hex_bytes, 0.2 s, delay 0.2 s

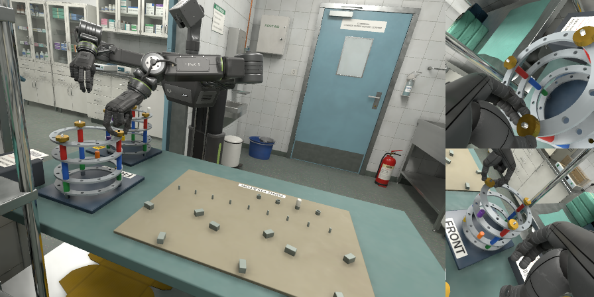R -438 141 859, 0 100 0, 19 0 -98, 30, tips 13 18 105, 20 61 105, 5 61 105, -8 34 55, -18 33 50. L -262 217 667, -1 100 -1, 64 1 77, 19, tips 11 -22 104, 20 -53 105, 5 -52 104, -8 -34 54, -18 -33 49. Base. Camera 400, 4 33 94, 99 -13 0

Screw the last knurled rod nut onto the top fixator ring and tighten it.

800800800800800800A1B8008008008008008008008008008008008008008008008047FE7FC7E97F6B36F9780D7BD7CB7FB8317E77F78367E58018007EF7FB8007F0800800800
